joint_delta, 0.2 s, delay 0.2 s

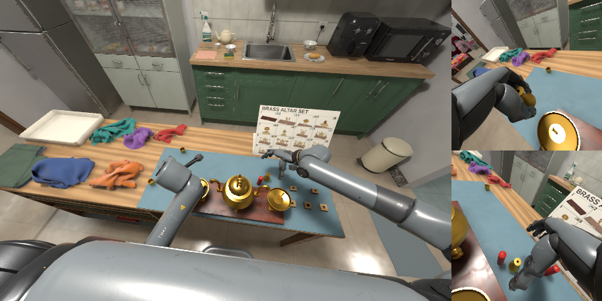R joints 25 64 -54 109 59 -34 24, 522 -171 149, -13 23 -96, 87 49 0, 96, tips 17 -17 119, 30 111 121, 6 111 122, -18 111 119. L joints -20 13 -30 133 -34 -92 78, 403 226 229, 17 -10 -98, -58 -82 -2, 30, tips 17 -23 124, 25 -68 125, 6 -69 125, -14 -43 56. Torso joints 806. Base. Camera 125 8 772, 60 7 -80, 11 -99 0

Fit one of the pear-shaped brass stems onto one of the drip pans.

Rt500500500i500500500m500500500r500500500 L505502395488433437593485t502484496i499507498m500509497r500501500 B500500500
